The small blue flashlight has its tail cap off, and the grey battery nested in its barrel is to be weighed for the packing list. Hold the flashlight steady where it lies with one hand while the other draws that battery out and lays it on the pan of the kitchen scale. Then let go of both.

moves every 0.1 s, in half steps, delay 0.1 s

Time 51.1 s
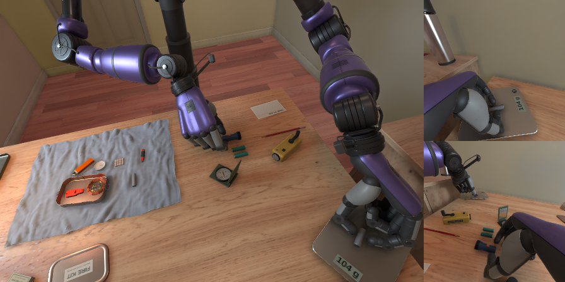C549 R498661391545589505511500401021t529549695i529615698m511576629r483570615l463569604e347597468 L588658297473587460417500556011t529444696i530391699m511424629r483429616l463431604e604601471

R481456510501498490500e459488495 L500450530491500508500
R468446515503500484500e438492504 L502442542484500512500
R457444518504500477500e422500516 L502440552478500515500
R452446521504498474500 L501446559477502517500
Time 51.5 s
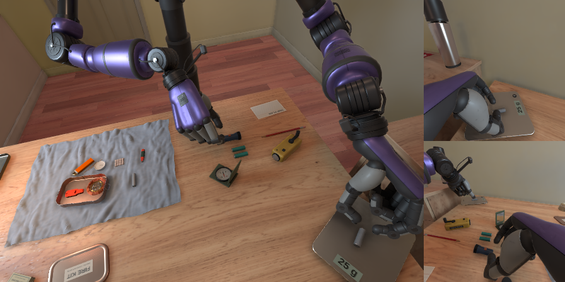C549 R494650393554584505511499401020t529549695i529615698m511576629r483570615l463569604e335597471 L588646303468581451417500555010t529444696i530392698m511424629r483429616l463431604e609602484

R453456520504498474500 L500454557478502515500
R461466516504498477500 L500466548482500514500
R474478514505498483500 L499476534487500512500
R481484510502498489500 L498484523489500509500e492506512
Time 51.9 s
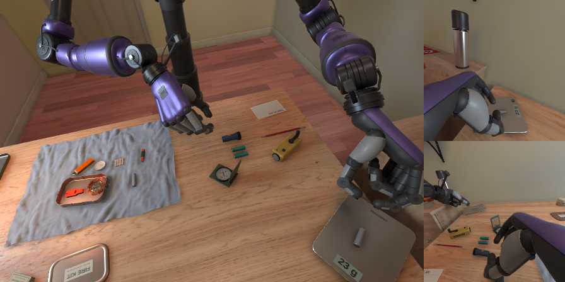C549 R485641397567574507511499401020t529549695i529615698m511576629r483570615l463569604e321600479 L588636314460569440417500556010t529444696i530392698m511424629r483429616l463431604e608605501

R491490508502500494500 L501490514e496502496
R496498504503500497500 L500496508
hold
hold
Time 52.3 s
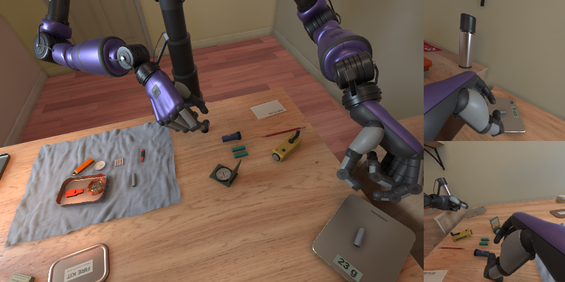C549 R483639398570571508512500401020t529549695i529615698m511576629r483570615l463569604e318600480 L588634316458566438417500555010t529444696i530392698m511424629r483429616l463431604e608605504

hold
R502498504 L500496503499500501500
hold
hold
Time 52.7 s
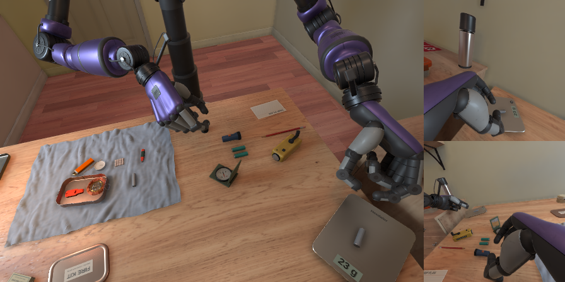C549 R483639398570571508512500401020t529549695i529615698m511576629r483570615l463569604e318600480 L588634316458566437417500555010t529444696i530392698m511424629r483429616l463431604e608605504

hold
hold
hold
hold
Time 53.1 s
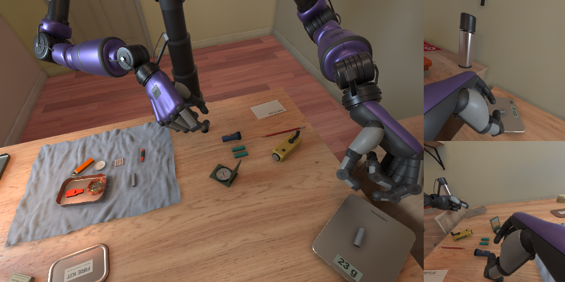C549 R483639398570571508512500401020t529549695i529615698m511576629r483570615l463569604e318600480 L588634316458566437417500555010t529444696i530392698m511424629r483429616l463431604e608605504

hold
hold
hold
hold
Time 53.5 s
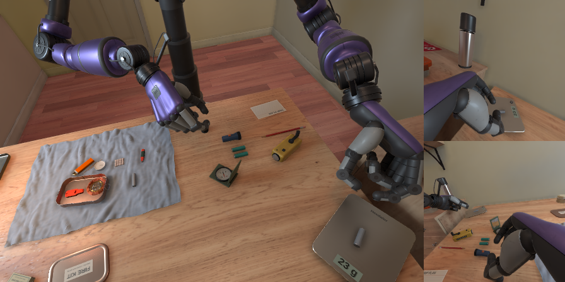C549 R483639398570571508512500401020t529549695i529615698m511576629r483570615l463569604e318600480 L588634316458566437417500555010t529444696i530392698m511424629r483429616l463431604e608605504

done
